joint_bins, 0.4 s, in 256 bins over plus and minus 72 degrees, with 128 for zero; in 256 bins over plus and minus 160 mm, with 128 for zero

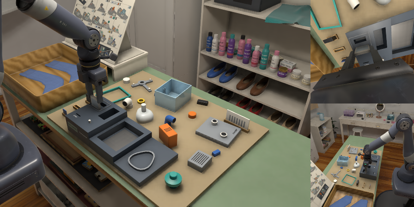R joints -2 30 104 0 47 4, 437 16 127, 0 0 -100, -2 -100 0, 47. Torso joints 538. Base. Camera -80 -790 716, 59 58 -56, 69 -72 -2

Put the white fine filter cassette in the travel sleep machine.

128 130 129 128 126 128 97 128 128 128 128
